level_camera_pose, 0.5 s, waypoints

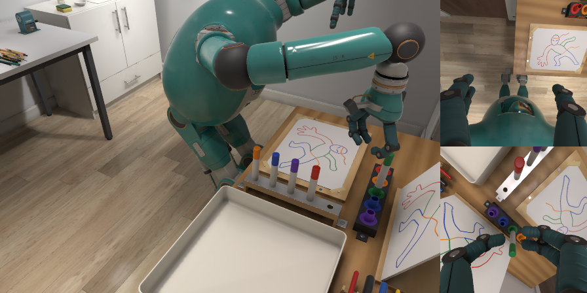R 316 448 581, 0 100 0, -30 0 95, 23, tips 0 -21 130, 12 20 130, -12 19 131. L 353 296 1028, 0 100 0, -51 0 -86, 126, tips 0 75 145, 12 -74 147, -12 -74 147. Base. Camera 1424, -1 60 80, 100 1 0
R579612395500600500470500595023t500500500i500500500m500500500 L588574507500600500449500414126t500500500i500500500m500500500 B500500500

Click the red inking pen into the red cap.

R551617390500600500504500600023
